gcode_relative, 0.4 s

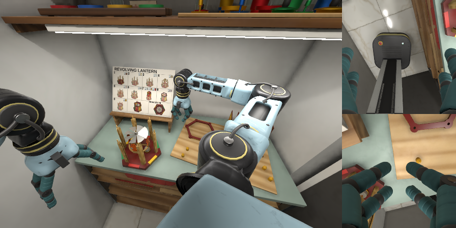R 303 -549 1020, -1 -3 -100, -100 -4 1, 18, tips 19 -17 131, 19 17 131, -19 17 131, -19 -17 131. L 404 -80 1114, 0 0 -100, 0 -100 0, 112, tips 19 66 131, 19 -66 131, -19 -66 131, -19 66 131. Base. Head -60 39. Camera 96 -77 1458, 39 -67 -63, -86 -50 0

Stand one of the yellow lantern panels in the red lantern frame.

T1 G91 G1 X-68.0 Y-66.9 Z-6.4 A-0.7 B0.5 C1.4 S18.5
